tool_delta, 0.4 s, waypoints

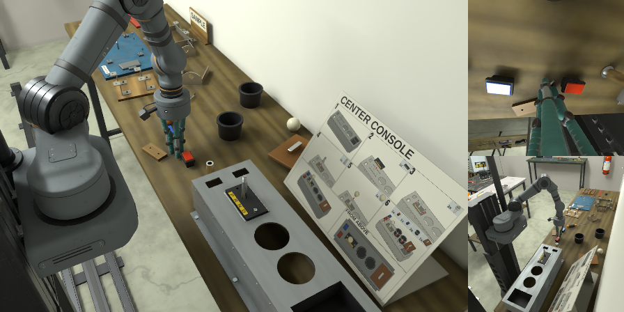R -180 817 974, -2 100 -6, 97 0 -24, 18. Base. Camera 831, 0 65 76, 100 1 0

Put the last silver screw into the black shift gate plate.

R500499501499499500490
